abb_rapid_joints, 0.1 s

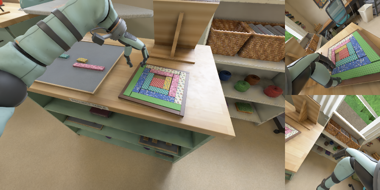R joints 152 114 -69 133 -138 151 -159, 405 -335 985, -1 10 -99, 82 -56 -7, 81, tips 13 -10 103, 18 89 104, 3 90 105. L joints 112 42 -53 65 132 -94 -7, 679 21 849, 0 -1 -100, -12 99 -1, 29, tips 13 -18 104, 18 -61 105, 3 -60 105. Torso joints 34. Base. Camera 326 -1 1089, 64 0 -77, 0 -100 0
T_ROB_R: MoveAbsJ [152.4,114.2,-69.2,132.9,-138.2,151.3,-158.8], vmax, fine, tool0;
T_ROB_R: g_MoveTo 80.6;
T_ROB_R: Set_thumb [12.6,-10.3,103.3];
T_ROB_R: Set_index [17.8,89.0,104.3];
T_ROB_R: Set_middle [3.4,89.6,105.3];
T_ROB_L: MoveAbsJ [112.3,41.9,-52.5,64.6,132.1,-94.5,-7.2], vmax, fine, tool0;
T_ROB_L: g_MoveTo 29.4;
T_ROB_L: Set_thumb [12.6,-18.4,104.3];
T_ROB_L: Set_index [17.5,-60.6,105.3];
T_ROB_L: Set_middle [3.1,-60.2,105.1];
Set_torso [34.2];
Set_base [0.0,0.0,0.0];

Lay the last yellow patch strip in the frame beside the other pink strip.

T_ROB_R: MoveAbsJ [152.3,114.2,-69.2,132.9,-138.3,151.3,-158.9], vmax, fine, tool0;
T_ROB_L: MoveAbsJ [110.3,48.5,-52.4,67.5,128.1,-91.1,-1.5], vmax, fine, tool0;
T_ROB_L: g_MoveTo 29.2;
T_ROB_L: Set_thumb [12.7,-18.7,104.4];
T_ROB_L: Set_index [17.5,-60.0,105.2];
T_ROB_L: Set_middle [3.1,-60.0,105.1];
Set_base [0.0,-0.1,0.0];
